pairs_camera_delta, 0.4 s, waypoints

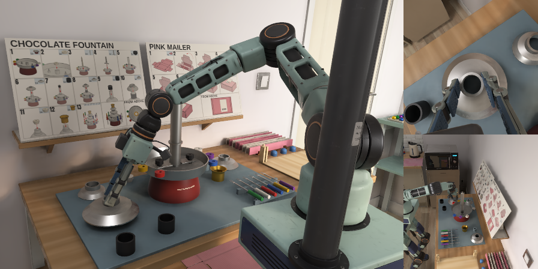R -246 161 903, -48 87 14, -27 -30 92, 45. Base. Camera 1358, 5 -95 -29

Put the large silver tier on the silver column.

position x=+19 y=-161 z=-39 rotation rx=-0.2 ry=+7.6 rz=+2.5 grip=-10
